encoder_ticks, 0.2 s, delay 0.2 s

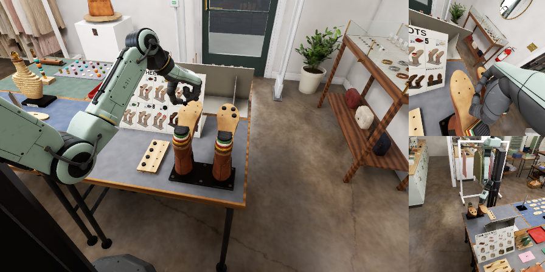R joints -84 18 105 -21 -92 30, 194 571 285, 0 -1 -100, 68 73 0, 4, tips 22 37 129, 25 67 132, 8 53 76, -13 51 68. Torso joints 800. Base. Camera 500 -42 714, -27 71 -65, 93 36 1
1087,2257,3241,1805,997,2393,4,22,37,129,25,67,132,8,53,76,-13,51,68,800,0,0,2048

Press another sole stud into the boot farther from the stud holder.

1153,2299,3164,1836,1049,2360,0,23,44,126,26,60,127,8,53,76,-13,50,69,800,0,0,2048
